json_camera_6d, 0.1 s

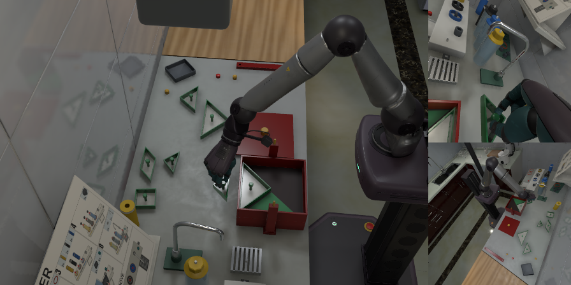R 27 119 1473, 0 65 76, -59 61 -52, 3, tips 15 34 124, 16 60 125, 6 45 63, -10 43 56, -22 41 51. Base. Camera 1363, 0 -65 -76
{"arm": {"position": [0.027, 0.119, 1.473], "rotation": [0.804, 0.455, -0.382, -0.594, 0.613, -0.521], "gripper": 0.003, "thumb": [0.015, 0.034, 0.124], "index": [0.016, 0.060, 0.125], "middle": [0.006, 0.045, 0.063], "ring": [-0.010, 0.043, 0.056], "little": [-0.022, 0.041, 0.051]}, "base": [0.000, 0.000, 0.000]}

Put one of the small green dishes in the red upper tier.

{"arm": {"position": [0.097, 0.102, 1.475], "rotation": [0.806, 0.450, -0.385, -0.592, 0.617, -0.519], "gripper": 0.000, "thumb": [0.016, 0.042, 0.122], "index": [0.017, 0.051, 0.123], "middle": [0.006, 0.045, 0.063], "ring": [-0.010, 0.043, 0.056], "little": [-0.021, 0.040, 0.052]}, "base": [0.000, 0.000, 0.000]}
